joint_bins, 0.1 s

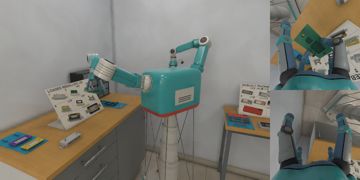R joints -1 146 12 118 -35 71 116, 319 -345 262, 0 0 -100, 0 100 0, 126, tips 0 -73 123, 72 0 123, 0 72 123, -72 0 123. L joints 80 133 -65 125 -60 95 134, 219 503 246, 0 0 -100, -50 87 0, 42, tips 0 27 122, 80 0 120, 0 -28 122, -75 0 122. Torso joints 470. Base. Camera -844 885 536, 80 -53 -26, -56 -83 -2

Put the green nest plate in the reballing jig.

127 128 128 128 128 128 128 255 128 128 128 128 128 128 128 128 128 128 128 128 128 127 129 128 128 128 129 55 128 128 128 128 128 128 128 128 128 128 128 128 128 130 128 131
